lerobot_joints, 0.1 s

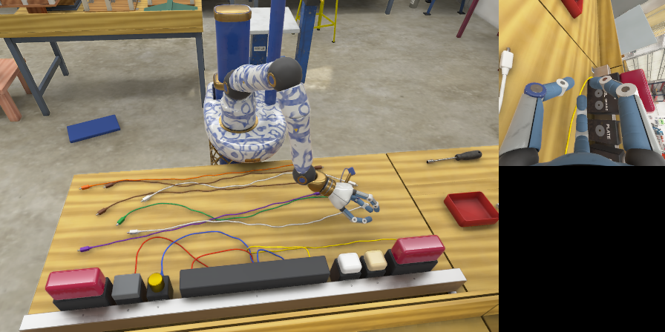R joints -21 50 5 114 -43 -54 67, 539 382 86, 44 83 -35, 84 -24 49, 28, tips 0 -22 147, 19 11 146, -19 11 147. Torso joints 525. Base. Camera 1137 -112 962, -69 10 -72, 13 99 2
{"j1.pos": -20.7, "j2.pos": 50.0, "j3.pos": 5.4, "j4.pos": 113.6, "j5.pos": -42.6, "j6.pos": -54.2, "j7.pos": 67.3, "grip.pos": 20, "thumb_x.pos": 0.0, "thumb_y.pos": -22.0, "thumb_z.pos": 146.7, "index_x.pos": 19.1, "index_y.pos": 11.5, "index_z.pos": 146.5, "middle_x.pos": -19.3, "middle_y.pos": 11.0, "middle_z.pos": 146.5, "t1.pos": 524.9, "forward.pos": 0.0, "left.pos": 0.0, "turn_left.pos": 0.0}

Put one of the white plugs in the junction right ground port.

{"j1.pos": -17.6, "j2.pos": 49.8, "j3.pos": 4.3, "j4.pos": 111.3, "j5.pos": -58.8, "j6.pos": -54.1, "j7.pos": 73.8, "grip.pos": 20, "thumb_x.pos": 0.0, "thumb_y.pos": -22.0, "thumb_z.pos": 146.7, "index_x.pos": 18.9, "index_y.pos": 11.6, "index_z.pos": 146.5, "middle_x.pos": -19.2, "middle_y.pos": 11.3, "middle_z.pos": 146.3, "t1.pos": 525.2, "forward.pos": 0.0, "left.pos": 0.0, "turn_left.pos": 0.0}
